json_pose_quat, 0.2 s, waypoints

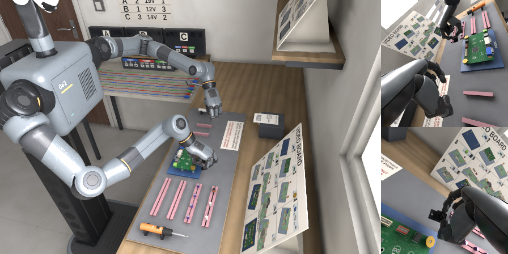R 563 36 873, -3 0 -100, 100 -8 -3, 7, tips 17 29 108, 25 61 109, 6 44 66, -13 42 59. L 537 312 913, 0 0 -100, -55 83 0, 16, tips 17 -23 108, 26 -69 109, 6 -44 75, -13 -40 66. Base. Camera 752 -691 1653, -24 75 -61, 96 26 -6
{"right": {"position": [0.563, 0.036, 0.873], "rotation": [0.012, -0.736, -0.677, 0.012], "gripper": 0.007, "thumb": [0.017, 0.029, 0.108], "index": [0.025, 0.061, 0.109], "middle": [0.006, 0.044, 0.066], "ring": [-0.013, 0.042, 0.059]}, "left": {"position": [0.537, 0.312, 0.913], "rotation": [0.002, 0.290, -0.957, 0.002], "gripper": 0.016, "thumb": [0.017, -0.023, 0.108], "index": [0.026, -0.069, 0.109], "middle": [0.006, -0.044, 0.075], "ring": [-0.013, -0.040, 0.066]}, "base": [0.000, 0.000, 0.000]}

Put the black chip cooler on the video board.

{"right": {"position": [0.525, 0.076, 0.873], "rotation": [0.012, -0.748, -0.664, 0.012], "gripper": 0.000, "thumb": [0.019, 0.040, 0.104], "index": [0.024, 0.052, 0.105], "middle": [0.006, 0.045, 0.065], "ring": [-0.013, 0.043, 0.058]}, "left": {"position": [0.537, 0.312, 0.914], "thumb": [0.017, -0.024, 0.107], "middle": [0.006, -0.044, 0.074]}}
